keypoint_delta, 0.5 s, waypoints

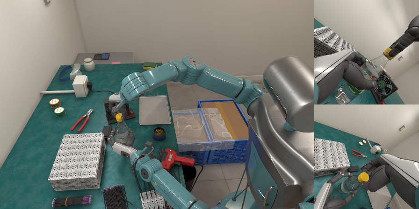R -146 566 609, 0 100 0, -67 0 74, 23, tips 11 27 124, 24 65 125, 6 65 125. L -148 658 611, -14 0 99, 99 0 14, 49, tips 15 -14 124, 21 -77 125, 4 -77 125. Camera 780, 0 64 77, 100 -1 0

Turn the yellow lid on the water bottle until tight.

R500500500507500500493500501t499497500i500503500m500502500 L501500500482500499512500502t501470494i499520495m500511497
